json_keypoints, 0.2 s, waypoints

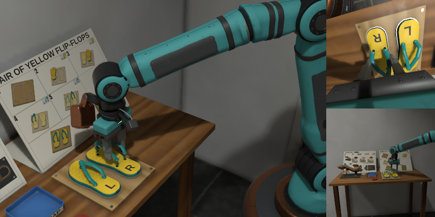R 612 442 69, 0 0 -100, 15 99 0, 48. Camera 108 1208 827, 35 -75 -56, -90 -43 1
{"arm": {"points": [612.1, 442.5, 188.7, 607.3, 408.5, 68.8, 617.7, 475.7, 68.6]}}

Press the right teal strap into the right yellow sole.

{"arm": {"points": [613.1, 441.2, 179.2, 608.9, 413.5, 59.3, 617.8, 467.8, 59.1]}}
